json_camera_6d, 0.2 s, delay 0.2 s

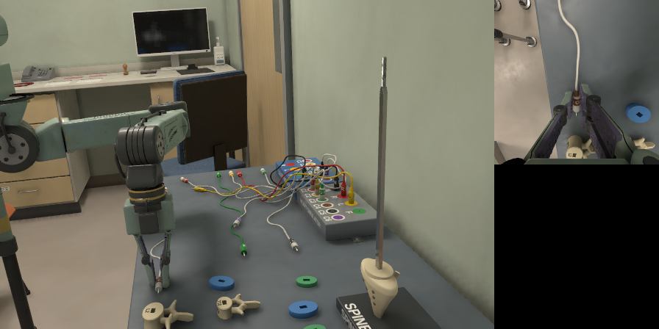R -165 206 857, 8 97 23, 99 -11 12, 11. Base. Camera 1221, -6 -95 -30
{"arm": {"position": [-0.165, 0.206, 0.857], "rotation": [-0.145, -0.214, 0.966, 0.986, -0.110, 0.124], "gripper": 0.011}, "base": [0.000, 0.000, 0.000]}

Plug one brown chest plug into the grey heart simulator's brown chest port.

{"arm": {"position": [-0.134, 0.154, 0.871], "rotation": [0.001, -0.352, 0.936, 0.980, -0.185, -0.071], "gripper": 0.000}, "base": [0.000, 0.000, 0.000]}
